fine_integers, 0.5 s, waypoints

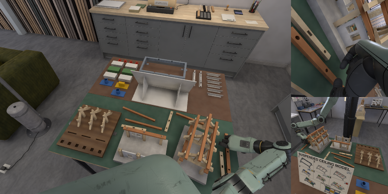R 619 225 10, 20 35 -91, -82 57 3, 16, tips 22 32 128, 23 81 130, 8 53 90, -13 49 80. Base. Head 72 50. Camera 54 73 837, 20 61 -76, 95 -31 0
61933,22509,1020,-12774,24611,3103,1554,2205,3210,12837,2311,8082,13010,755,5268,8959,-1327,4863,8013,0,0,0,12517,8694

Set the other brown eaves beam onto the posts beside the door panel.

61994,22443,-2122,-12620,24619,2996,1603,2200,3203,12838,2308,8087,13004,750,5270,8972,-1325,4863,8024,12,0,2,12488,8689
